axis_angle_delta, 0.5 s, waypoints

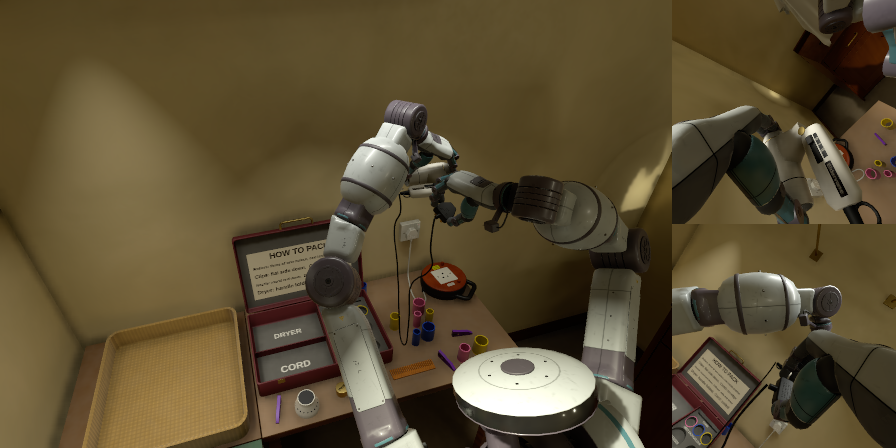R 561 -42 691, 50 10 -86, 82 27 51, 41, tips 21 29 153, 29 89 155, 6 92 155. L 782 -100 675, 42 0 -91, 0 100 0, 119, tips 22 13 151, 31 -137 149, 7 -135 153. Base. Camera -194 436 1249, 80 -21 -57, -27 -96 -3

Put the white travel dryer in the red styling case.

right position: 0.0 0.0 0.0; gripper: 2.6; thumb: 0.3 4.3 -1.6; index: 0.0 -3.2 -1.0; middle: 0.1 -1.5 -0.5
left position: -0.1 0.0 0.1; rotation: 0.96 0.27 -0.10 0.2; gripper: 11.3; thumb: -0.4 -3.3 0.2; index: -0.2 4.0 0.6; middle: 0.1 2.4 0.2
base: -3.6 6.5 0.0
